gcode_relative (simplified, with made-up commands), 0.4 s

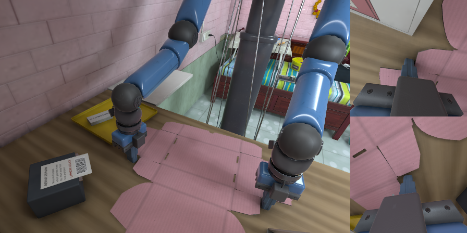R 617 -295 813, 0 -2 -100, 96 -26 0, 0. L 618 114 813, -1 2 -100, 0 -100 -2, 0. Base. Camera 992 -31 1300, -77 -26 -58, -35 93 5

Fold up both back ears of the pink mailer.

T1 G91 G1 X0.2 Y18.7 Z-1.6
T2 G91 G1 X0.3 Y-1.1 Z-1.7 A0.0 B0.0 C0.0 S0.4
